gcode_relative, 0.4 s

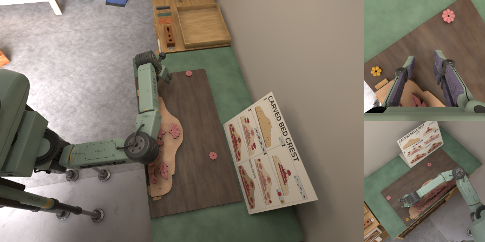R 616 450 87, 26 35 -90, 90 -42 10, 38. Base. Camera 687 -245 1004, 2 44 -90, 100 2 3

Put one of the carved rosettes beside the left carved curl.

G91 G1 X69.6 Y53.3 Z2.8 A14.8 B-11.5 C-8.1 S38.0
